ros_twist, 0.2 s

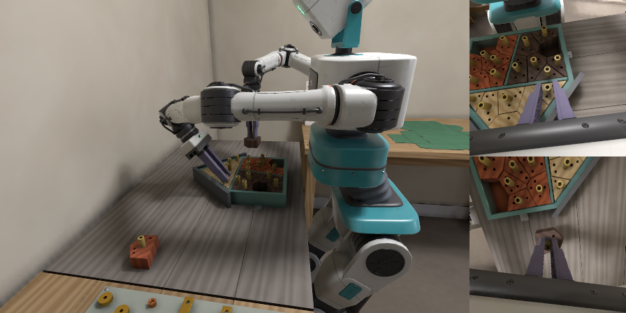R 346 -233 117, 0 0 -100, 94 -34 0, 13. L 407 55 67, -61 2 -79, 3 100 0, 23. Base. Camera 235 804 452, 17 -91 -38, -99 -16 -4

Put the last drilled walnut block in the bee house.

right_twist: {linear: {x: -0.036, y: 0.178, z: 0.074}, angular: {x: 0.00, y: -0.02, z: -0.80}}
right_gripper: {position: 0.000}
left_twist: {linear: {x: -0.001, y: -0.001, z: 0.022}, angular: {x: 0.00, y: 0.00, z: 0.00}}
left_gripper: {position: 0.023}
cmd_vel: {linear: {x: 0.000, y: 0.000}, angular: {z: 0.00}}
